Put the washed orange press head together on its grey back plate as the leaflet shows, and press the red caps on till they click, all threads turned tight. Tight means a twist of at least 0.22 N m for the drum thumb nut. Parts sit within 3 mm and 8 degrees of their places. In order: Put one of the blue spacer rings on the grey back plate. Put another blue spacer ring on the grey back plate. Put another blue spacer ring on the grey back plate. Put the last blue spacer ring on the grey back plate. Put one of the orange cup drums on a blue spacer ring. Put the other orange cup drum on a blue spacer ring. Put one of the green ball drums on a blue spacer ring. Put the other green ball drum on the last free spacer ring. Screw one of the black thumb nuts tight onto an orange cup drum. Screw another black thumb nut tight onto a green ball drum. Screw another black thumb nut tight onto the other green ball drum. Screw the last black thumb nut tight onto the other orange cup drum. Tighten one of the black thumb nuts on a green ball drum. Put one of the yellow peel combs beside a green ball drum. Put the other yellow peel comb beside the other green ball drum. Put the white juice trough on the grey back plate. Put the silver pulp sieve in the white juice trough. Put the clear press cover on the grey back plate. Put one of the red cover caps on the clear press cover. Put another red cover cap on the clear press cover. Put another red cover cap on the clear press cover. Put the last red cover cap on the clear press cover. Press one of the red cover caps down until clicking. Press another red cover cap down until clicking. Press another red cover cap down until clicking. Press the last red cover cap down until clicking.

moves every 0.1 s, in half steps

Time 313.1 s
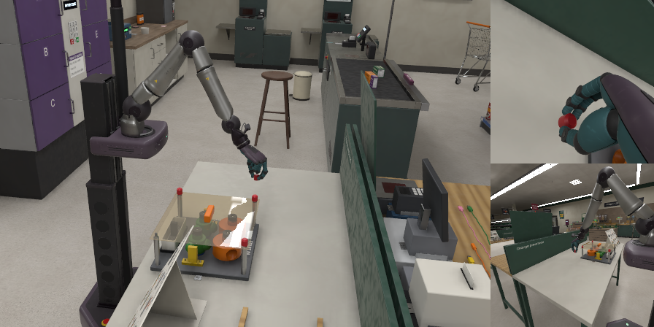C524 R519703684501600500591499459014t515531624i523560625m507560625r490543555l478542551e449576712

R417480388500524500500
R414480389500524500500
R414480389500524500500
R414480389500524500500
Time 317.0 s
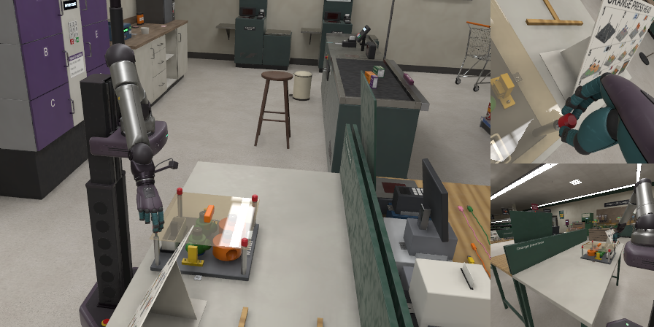C524 R436700574501600501539501408014t515531624i524560625m507560625r490543555l478542551e396582650

R499514502
R501516503
R499514502500500500500
R499512502
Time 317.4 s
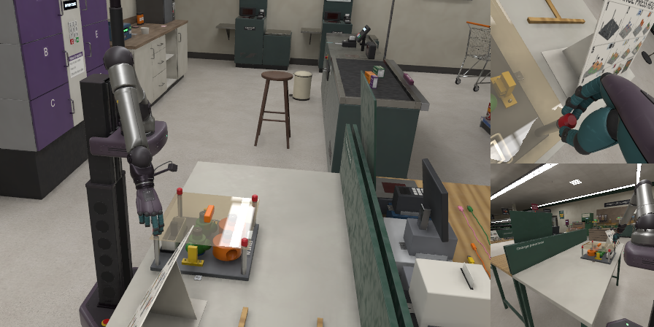C524 R436703574501600502539501408014t515531624i524560625m507561625r490543555l478542551e396583648

hold
R499502502
hold
hold
Rt500508498i499496499m499495499
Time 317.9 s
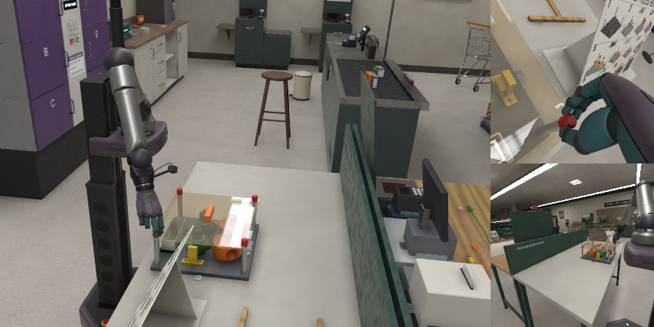C524 R436704574501600502539501408014t515531624i524560625m507560625r490543555l478542551e396584648

R501498503500498500500t501500500i500499500m500499500
Rt500498500i500502500m500502500
R499498502500500500500t500496500i500504500m501504500
Rt500493500i500510500m500509500r500499502l500499501
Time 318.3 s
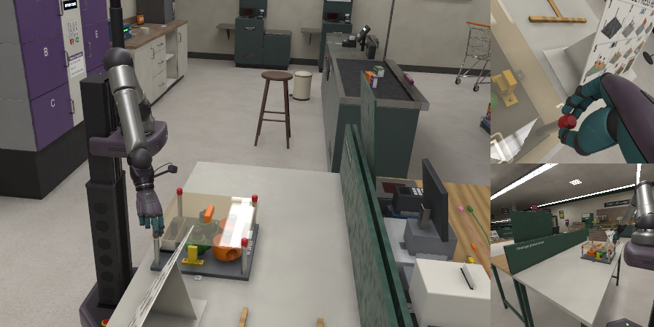C524 R436704574501600502540501408018t515529624i524561626m506562626r490543555l478542551e395584648

R498496503500500500500m500508500r500496504l501497503
R500486504t500498500i500505500m500505500r500499505l500499504
R500474504500500500500m500501500r500499503l500499503
R499460502r500500506l501499506
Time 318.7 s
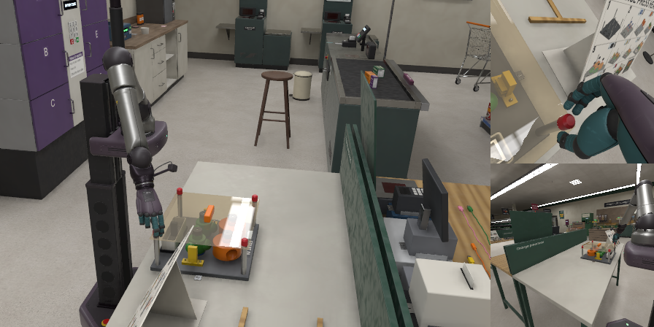C524 R436702574501600502540502408031t515524624i524570626m507570626r490541560l478540554e395583649

R499456502
R499466502r500500504
R499480502r500500502
hold
